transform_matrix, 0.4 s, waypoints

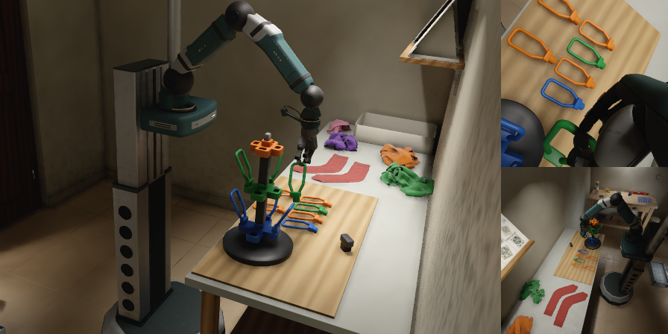R 565 -64 1122, -8 -59 -80, 23 77 -59, 0, tips 18 35 107, 19 55 108, 7 45 63. Base. Camera 906 -1514 1727, -31 87 -39, 93 36 7
matrix: -0.971 0.226 -0.081 0.565 0.230 0.774 -0.590 -0.064 -0.070 -0.591 -0.804 1.122; gripper: 0.000; thumb: 0.018 0.035 0.107; index: 0.019 0.055 0.108; middle: 0.007 0.045 0.063
base: 0.000 0.000 0.000

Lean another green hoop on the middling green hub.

matrix: -0.704 0.604 -0.374 0.595 0.708 0.557 -0.433 -0.101 -0.053 -0.570 -0.820 1.167; thumb: 0.018 0.042 0.103; index: 0.020 0.048 0.105
base: 0.000 0.000 -0.001
